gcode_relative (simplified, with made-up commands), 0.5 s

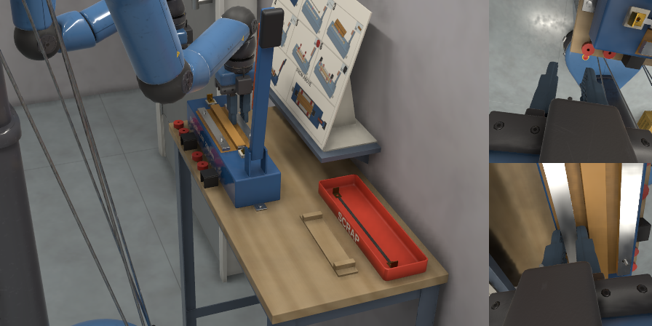R 445 58 85, 0 0 -100, -98 17 0, 17. L 373 245 127, 0 0 -100, -17 -98 0, 32. Base. Camera -326 -1362 974, 41 74 -53, 88 -48 0

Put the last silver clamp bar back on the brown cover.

T1 G91 G1 X0.7 Y0.8 Z-1.0 A0.0 B0.0 C0.0 S32.0
